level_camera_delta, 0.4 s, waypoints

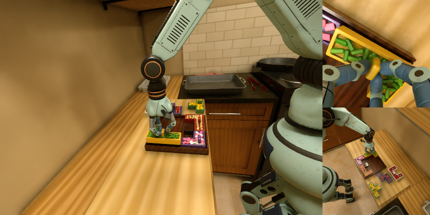R -35 347 474, 0 100 2, -98 -1 19, 11, tips 0 -17 146, 10 6 144, -10 6 145. Base. Camera 439, -5 46 89, 99 11 0

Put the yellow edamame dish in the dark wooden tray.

R502515501500500500489t500512494i500492498m501492498
